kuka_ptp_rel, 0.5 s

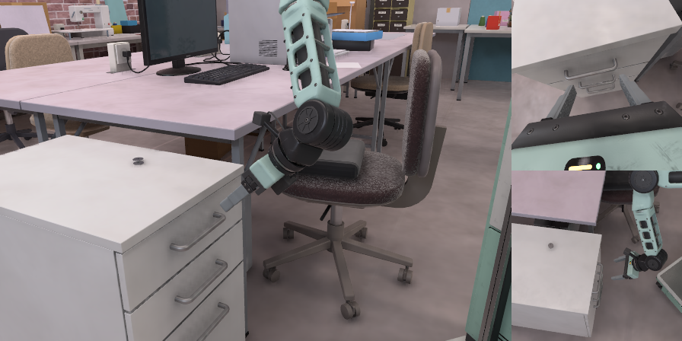R joints 53 99 31 109 13 -76 147, 637 -320 632, 51 -51 -70, -71 -71 0, 80. Torso joints 731. Camera 829 411 970, -27 -89 -36, -95 30 -1

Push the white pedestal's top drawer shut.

END
